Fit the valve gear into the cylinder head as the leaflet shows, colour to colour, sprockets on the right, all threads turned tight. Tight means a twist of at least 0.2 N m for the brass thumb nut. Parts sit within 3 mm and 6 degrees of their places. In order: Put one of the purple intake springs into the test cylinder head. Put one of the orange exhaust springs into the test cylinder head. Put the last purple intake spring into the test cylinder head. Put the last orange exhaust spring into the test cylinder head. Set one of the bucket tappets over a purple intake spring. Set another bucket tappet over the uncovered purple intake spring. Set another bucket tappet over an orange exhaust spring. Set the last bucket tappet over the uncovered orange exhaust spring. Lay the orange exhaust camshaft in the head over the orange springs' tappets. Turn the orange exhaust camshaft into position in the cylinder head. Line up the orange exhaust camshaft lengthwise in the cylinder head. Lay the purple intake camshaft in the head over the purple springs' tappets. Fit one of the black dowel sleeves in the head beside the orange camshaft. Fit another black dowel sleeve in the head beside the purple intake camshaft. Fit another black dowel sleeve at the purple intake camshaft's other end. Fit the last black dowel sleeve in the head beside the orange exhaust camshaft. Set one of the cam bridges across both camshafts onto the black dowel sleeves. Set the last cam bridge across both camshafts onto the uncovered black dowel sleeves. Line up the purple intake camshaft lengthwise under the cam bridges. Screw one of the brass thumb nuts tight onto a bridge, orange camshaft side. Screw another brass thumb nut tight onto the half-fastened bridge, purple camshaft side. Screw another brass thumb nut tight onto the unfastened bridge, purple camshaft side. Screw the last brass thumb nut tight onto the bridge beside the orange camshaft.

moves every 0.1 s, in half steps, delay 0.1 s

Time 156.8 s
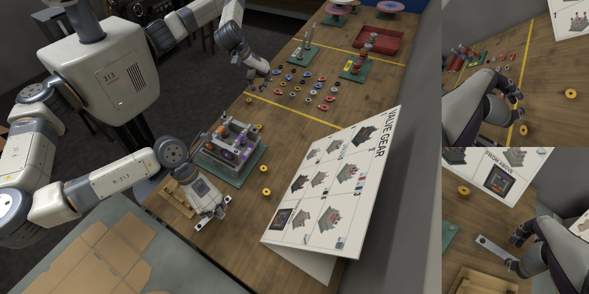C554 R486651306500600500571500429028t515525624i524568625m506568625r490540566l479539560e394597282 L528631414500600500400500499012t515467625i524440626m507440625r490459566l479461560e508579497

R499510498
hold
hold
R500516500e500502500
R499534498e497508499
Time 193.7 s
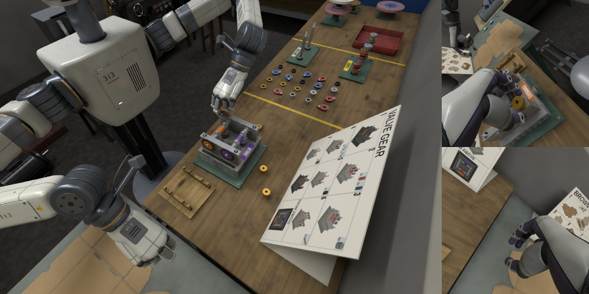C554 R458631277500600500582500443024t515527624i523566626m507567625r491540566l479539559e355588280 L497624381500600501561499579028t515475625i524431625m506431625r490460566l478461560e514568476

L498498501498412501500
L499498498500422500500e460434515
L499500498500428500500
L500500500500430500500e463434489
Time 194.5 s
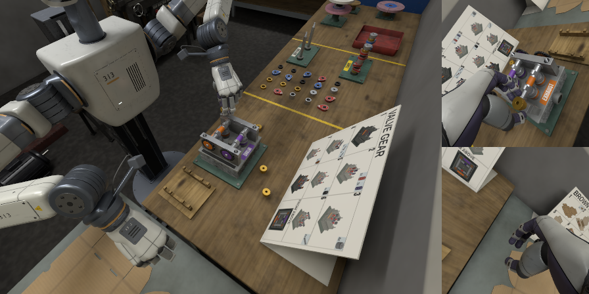C554 R458631277500600500582500443024t515527624i523566626m507567625r491540566l479539559e355588280 L496624381499600500458500591028t515475625i524431625m506431625r490460566l478461560e502549481

L501500497500400500500e519490415
L498500496500388500500
L498500496500384500500
L499498498500384500500e465446373
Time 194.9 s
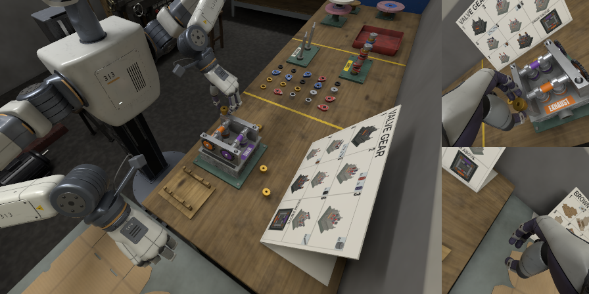C554 R458631277499600500582500443024t515527624i523566626m507567625r491540566l479539559e355588280 L497624381499600500413499550028t515475625i524431625m506431625r490460566l478461560e505546466

L500500500502384499500t500495500i499504500m500504500
L500500500502382499500t500494500i499505500m500505500
L500502500501382502500t500499500i500505500m500505500e472490407
L500502500501394502500i500505500m501505500
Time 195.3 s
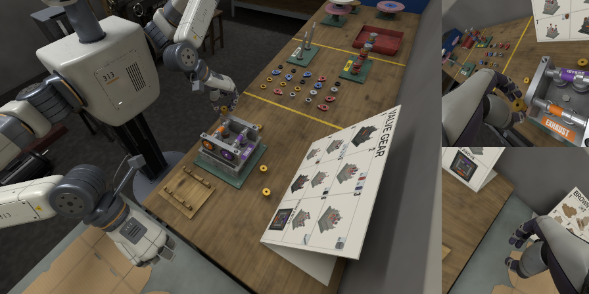C554 R458631277500600500582500443024t515527624i523566626m507567625r491540566l479539559e355588280 L496624381501600499408500461023t514473625i523435625m506435625r490460566l478461560e499538442

L500500500501418502500t501500499i500505500m501505500
L500500500501470502500i500505500m500506500
L500500500500528500500t501497499i500501500m500502499
L498500501500576500500t501492499i500501499m499503498r500500499l501500499
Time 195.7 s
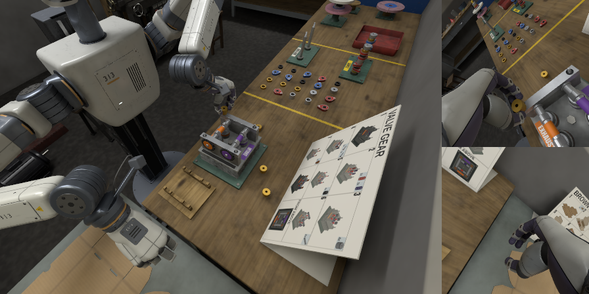C554 R458631277500600500582500443024t515527624i523566626m507567625r491540566l479539559e355588280 L497624381500600500431500428020t514474625i524440626m507439626r490460566l478461560e496538432

L498500501500602500500t501488498i499503499m500504498r500500497l501500497e515498566
L500500500500614500500t500486497i499506498m500506498
L501500502500616500500r500500497l501500497
L501500502500616500500t499488497i499507498m500507497r500500497l501499497e536538618
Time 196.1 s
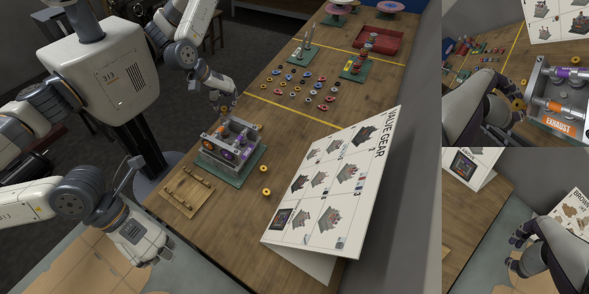C554 R458631277500600500582500443024t515527624i523566626m507567625r491540566l479539559e355588280 L496624380500600500400500490018t516471625i524439626m506439626r490460564l479461557e499539444

L501500502500618500500
L501500502500612500500r500500497l500500498e528566626
L502500504500608500500t498488497r500499497l500500498
L502500504500600500500e513570596
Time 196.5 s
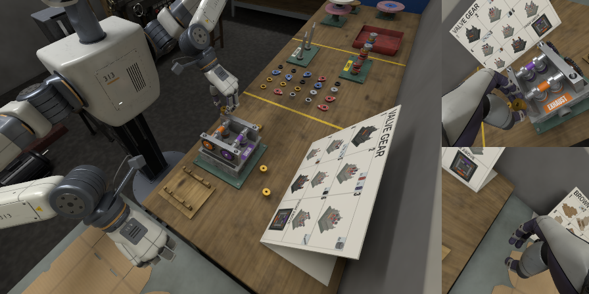C554 R458631277500600500582500443024t515527624i523566626m507567625r491540566l479539559e355588280 L496624380500600500425500566018t516472625i524439626m507439626r490460560l479460554e506549469

L502500504498592501500
L504500503499586503500t497488497r500499498l500499498
L504500503499582503500e519572535
L504500503501582502500e528584513
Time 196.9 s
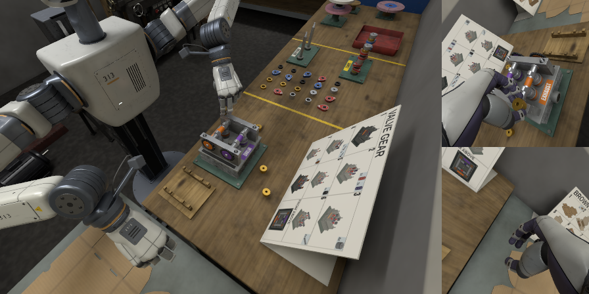C554 R458631277500600500582500443024t515527624i523566626m507567625r491540566l479539559e355588280 L496624380500600500473500596017t516471625i524438626m507438626r490459558l479460552e509562484

L504502503501582502500t497489497r500499499l500499499
L504502503501588502500
L504500503501592502500
L504502503501598502500t497490497r499499499
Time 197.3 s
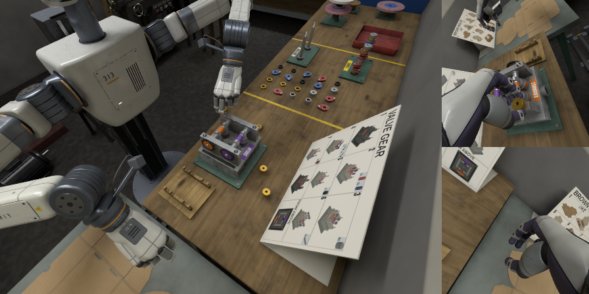C554 R458631277500600500582500443024t515527624i523566626m507567625r491540566l479539559e355588280 L496624380501600500540499592017t516470625i524438626m507437626r490458557l478459551e514575484

L504502500502606504500e527516427
L504500500502614504500
L503500501501616502500e521506396
L503500501501616502500
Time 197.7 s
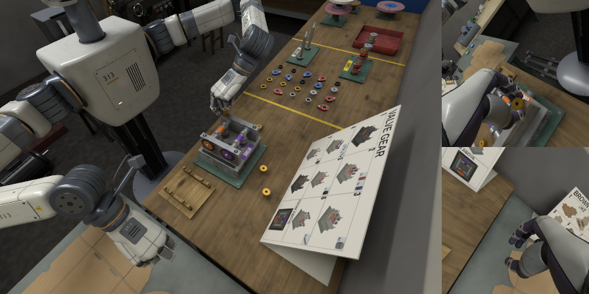C554 R458631277500600500582500443024t515527624i523566626m507567625r491540566l479539559e355588280 L496624381501600500592499539017t515470624i524438626m507437626r490457556l478458551e519579470

L503500501503618501500e506498390
L502500499503618501500
L502500499504618500500e493494399
L502500499503606501500t500495499i499504499m500504499e487476418
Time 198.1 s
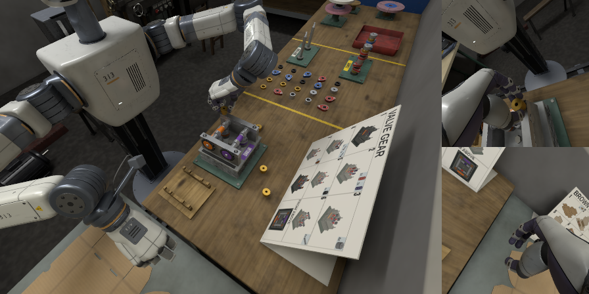C554 R458631277500600500582500443024t515527624i523566626m507567625r491540566l479539559e355588280 L496624381500600499591499459017t513470624i524439626m507437626r490457556l478458551e521580449

L502500499502590499500t500499500i500499500m500499500e484470441
L502500499502546499500t500502500i500497500m500498500
L500500500502488499500t500504500i500495500m500496500
L500500500502436499500t500505500i500493500m500494500r500501502l500501501e505498533
